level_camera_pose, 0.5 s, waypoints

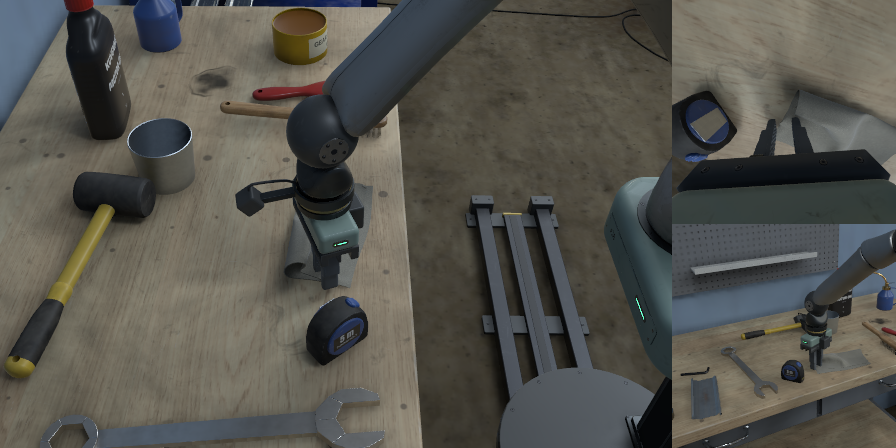R -15 680 595, 0 100 0, -34 0 94, 22. Camera 1600, 0 71 71, 100 0 0
R496670399500600500466500594022

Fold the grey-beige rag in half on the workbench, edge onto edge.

R496671398500600500466500594022
